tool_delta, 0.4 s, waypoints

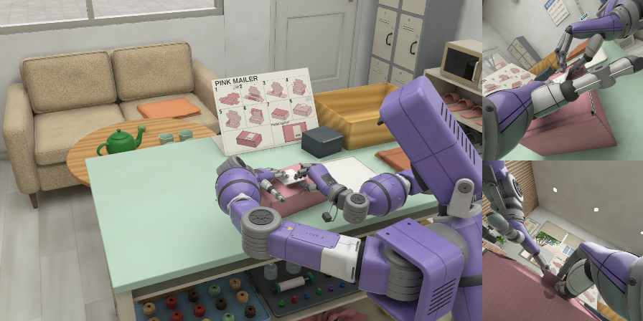R 177 762 1254, -51 50 70, -29 -87 41, 4, tips 15 35 124, 20 54 125, 4 53 124, -12 53 121. L 76 822 1241, 15 97 19, -63 24 -73, 96, tips 122 -1 31, 26 -143 97, 4 -154 101, -18 -144 97. Base. Camera 1679, 0 48 88, 100 1 0

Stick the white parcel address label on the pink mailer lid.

R500500500500500500517t500492499i500509500m500509501r500510501 L501502506496501500500t500500499i500507508m499505506r502505506 B500500500
